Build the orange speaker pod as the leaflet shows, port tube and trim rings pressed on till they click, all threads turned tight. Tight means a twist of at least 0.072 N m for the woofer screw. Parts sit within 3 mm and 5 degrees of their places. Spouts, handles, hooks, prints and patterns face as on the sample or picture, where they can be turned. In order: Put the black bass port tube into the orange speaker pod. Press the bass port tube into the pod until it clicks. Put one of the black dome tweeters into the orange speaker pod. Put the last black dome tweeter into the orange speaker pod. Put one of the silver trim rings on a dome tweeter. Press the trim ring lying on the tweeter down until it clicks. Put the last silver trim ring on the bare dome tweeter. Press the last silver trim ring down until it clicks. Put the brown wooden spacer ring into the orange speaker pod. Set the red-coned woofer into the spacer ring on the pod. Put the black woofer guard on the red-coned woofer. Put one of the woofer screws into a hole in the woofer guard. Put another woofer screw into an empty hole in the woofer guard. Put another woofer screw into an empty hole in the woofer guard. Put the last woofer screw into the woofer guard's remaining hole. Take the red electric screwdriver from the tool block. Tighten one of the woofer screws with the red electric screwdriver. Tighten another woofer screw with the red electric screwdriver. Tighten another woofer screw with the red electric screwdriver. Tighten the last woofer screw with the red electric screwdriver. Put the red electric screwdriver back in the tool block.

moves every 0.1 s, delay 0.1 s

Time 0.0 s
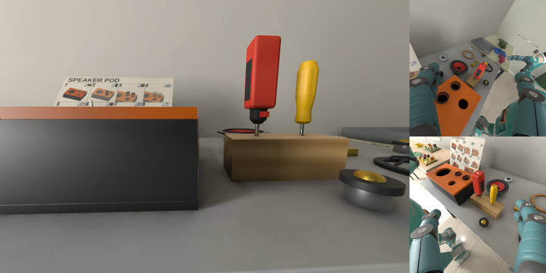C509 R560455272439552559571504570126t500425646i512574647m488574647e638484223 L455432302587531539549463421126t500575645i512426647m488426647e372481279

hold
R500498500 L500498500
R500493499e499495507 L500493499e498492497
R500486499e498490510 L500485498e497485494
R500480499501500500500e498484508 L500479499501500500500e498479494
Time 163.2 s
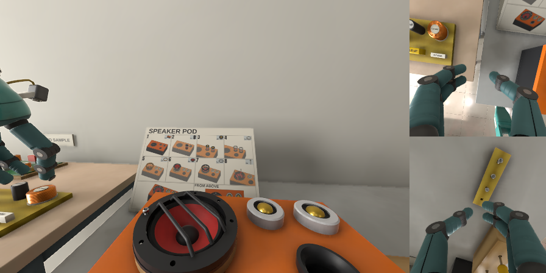C509 R639550309499600502535502406016t500483646i512516647m488516647e632475235 L425522304496595530600505499040t500529646i512472647m488472647e366461244

R510515497
R502510499
hold
R500500500
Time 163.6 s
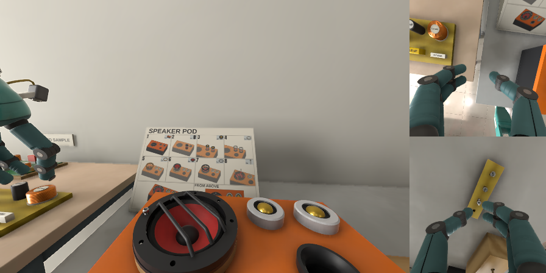C509 R644554307499600500537500407016t500483646i512516647m488516647e631478235 L425522304496595530600505499040t500529646i512472647m488472647e366461244

hold
R500501500
R500506500
R500512499500501499500
R501513499
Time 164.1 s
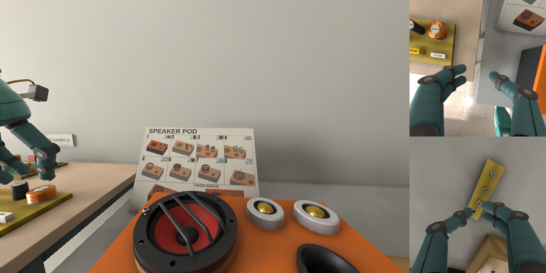C509 R644556307500600500537500407016t500483646i512516647m488516647e631479235 L425522304496595530600505499040t500529646i512472647m488472647e366461244

R501511499
R500510500
R500508500
R500505500
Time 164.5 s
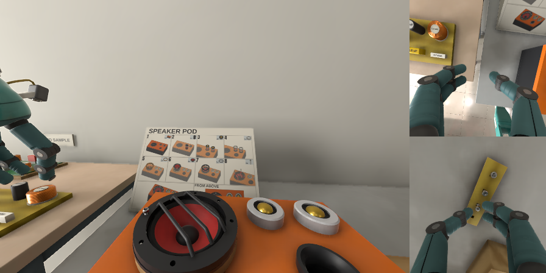C509 R644561307500600500536500407016t500483646i512516647m488516647e631481236 L425522304496595530600505499040t500529646i512472647m488472647e366461244

hold
hold
Rt500505500i500496500m500496500
Rt500506500i500495500m500495500
Ri500495500m500495500
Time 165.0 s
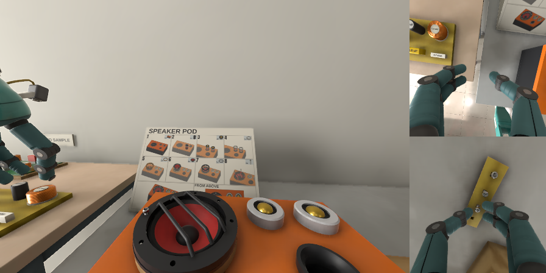C509 R644562307500600500536500407014t500484646i512515647m488515647e631482236 L425522304496595530600505499040t500529646i512472647m488472647e366461244

Rt500503499i500498499m500497499
Rt500501500i500498500m500498500
Ri500499500
Rt500504500i500497500m500497500
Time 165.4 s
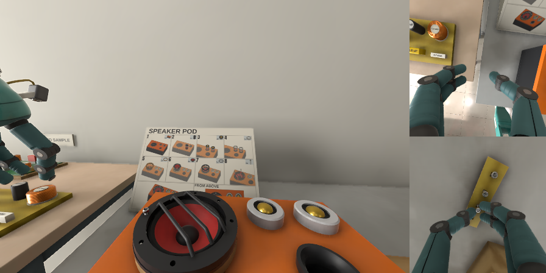C509 R644562307500600500536500407005t500489645i512511646m488511646e631482236 L425522304496595530600505499040t500529646i512472647m488472647e366461244

Rt500505500i500495500m500495500
Rt500501500i500499500m500495500
Rt500501499i500499499m500499500
Rt500503498i500497498m500500499
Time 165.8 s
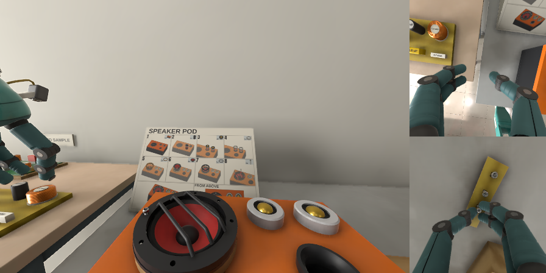C509 R644562307500600500536500407001t500491646i512510647m488507647e631482236 L425522304496595530600505499040t500529646i512472647m488472647e366461244

R500497500
R500495500t500504499i500496499m500500499
R500496500
hold
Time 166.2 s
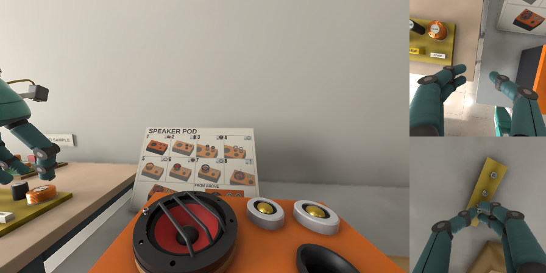C509 R644561307501600500536500407000t500491645i512510647m488507646e631481236 L425522304496595530600505499040t500529646i512472647m488472647e366461244

hold
R499501501
R499503501500499501500t500501499i500497499
Rt500501500i500499500
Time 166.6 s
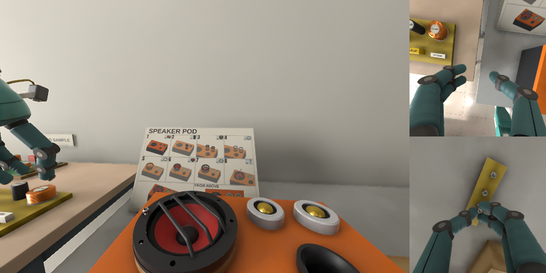C509 R644560307500600500536500407000t500492645i512510647m488506645e631481236 L425522304496595530600505499040t500529646i512472647m488472647e366461244

Rt500499500i500501500m500501500
Rt500498500i500502500m500503500
Rt500497500i500503500m500504500
Rt500496500i500504500m500505500
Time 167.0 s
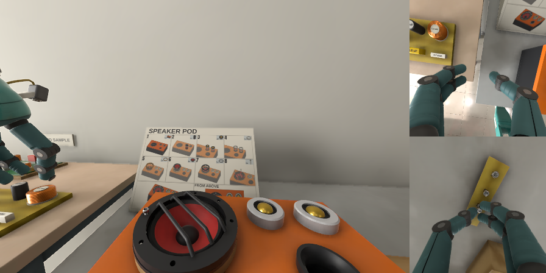C509 R644561307500600500537500407002t500491646i512512647m488507645e631482236 L425522304496595530600505499040t500529646i512472647m488472647e366461244

Rt500493500i500505500m500506501
Ri500503499m500506501
hold
hold
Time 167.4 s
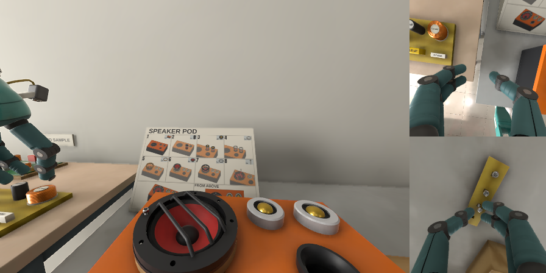C509 R644561307500600500537500407013t500484646i512516647m488513646e631482236 L425522304496595530600505499040t500529646i512472647m488472647e366461244

hold
R500495500
R500490500
R500487500
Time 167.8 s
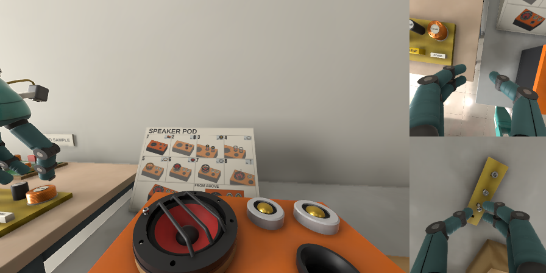C509 R644560307500600500537500407016t500483646i512516646m488515646e631481236 L425522304496595530600505499040t500529646i512472647m488472647e366461244

R500487500
R500491500
hold
hold
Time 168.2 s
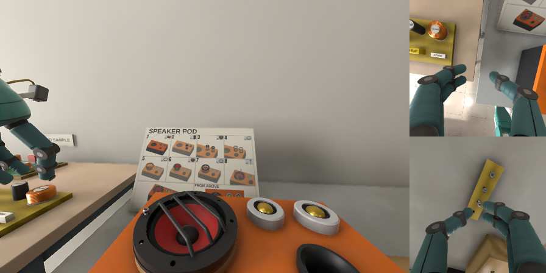C509 R644555307500600500537500407016t500483646i512516646m488515646e631479235 L425522304496595530600505499040t500529646i512472647m488472647e366461244

hold
R500506498
R499511497500501499500
R499512497
R500509499
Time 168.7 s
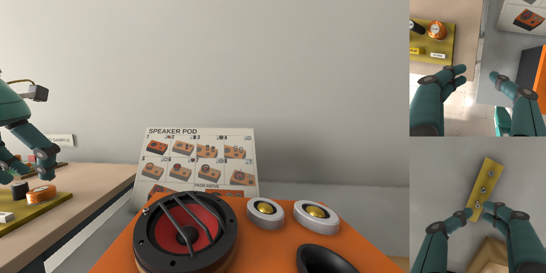C509 R644558306500600500536500407016t500483646i512516646m488515646e631480235 L425522304496595530600505499040t500529646i512472647m488472647e366461244

R500508500
R500508500
hold
hold
